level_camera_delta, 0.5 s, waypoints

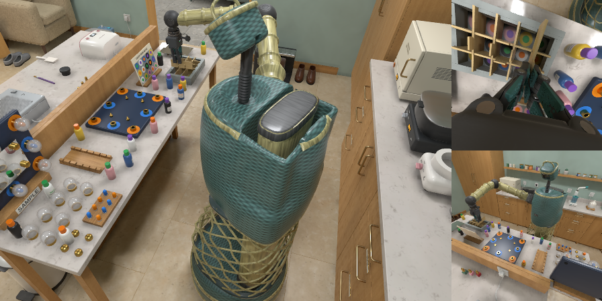R -255 898 1648, 4 100 -2, -28 0 -96, 3. Base. Camera 1015, 2 70 71, 100 -2 0

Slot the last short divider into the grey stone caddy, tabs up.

R497510498500500500497 B500500500
